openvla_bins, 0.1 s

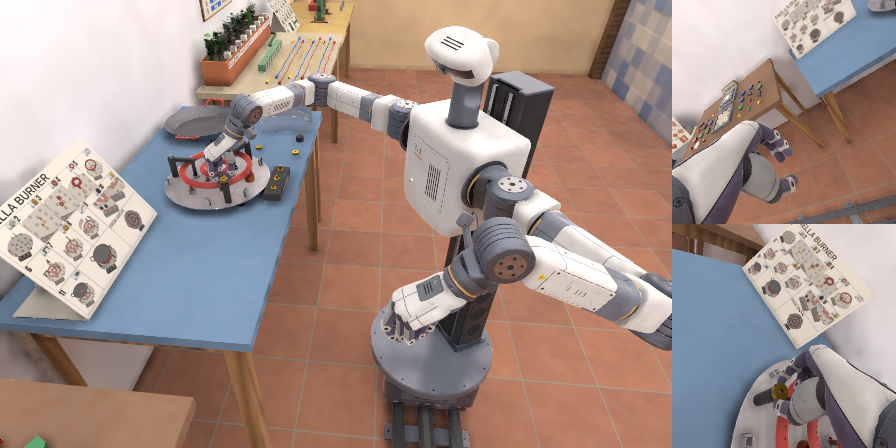R -343 -139 1301, 1 78 62, -91 26 -31, 10, tips 11 28 125, 18 62 126, 7 45 70, -10 42 62, -21 41 56. L 127 181 725, 0 77 63, 100 -4 4, 25, tips 15 -27 124, 24 -67 126, 7 -67 126, -10 -40 66, -21 -40 60. Base. Camera 819, -1 -78 -63

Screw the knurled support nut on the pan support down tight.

128 128 128 128 128 128 0 128 123 129 127 133 129 128 128 128 128 128 128 128 128 128 128 128 128 128 128 128 66 128 128 128 128 128 128 128 128 128 128 128 128 128 128 128 128 128 128
